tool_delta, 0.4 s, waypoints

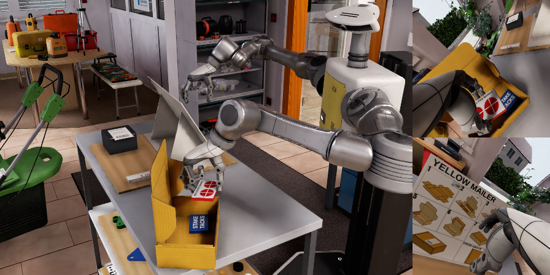R -44 485 1539, -7 100 -1, -98 -7 -17, 74, tips 11 6 134, 26 97 136, 7 96 135, -11 43 71. L -16 526 907, 7 100 -2, 96 -7 -27, 52, tips 12 -10 134, 25 -79 135, 7 -79 135, -11 -46 60. Base. Camera 692, -1 39 92, 100 2 0

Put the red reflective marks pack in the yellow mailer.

R500500500500500500499t500500500i500500500m500500500r500500500 L444479579510501478485t502477497i499510498m500511497r500500501 B500500500
